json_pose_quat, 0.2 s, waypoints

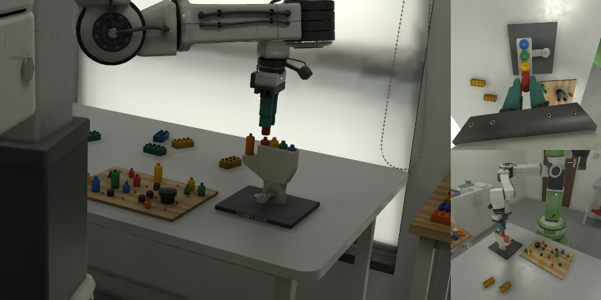R 839 -242 209, 0 0 -100, -98 21 0, 19. Base. Camera -856 -366 651, 95 12 -29, 15 -99 6
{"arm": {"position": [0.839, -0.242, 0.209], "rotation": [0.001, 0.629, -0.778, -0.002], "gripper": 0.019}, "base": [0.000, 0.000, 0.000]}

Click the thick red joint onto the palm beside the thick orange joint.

{"arm": {"position": [0.840, -0.241, 0.200], "rotation": [0.002, 0.629, -0.778, 0.004], "gripper": 0.001}}
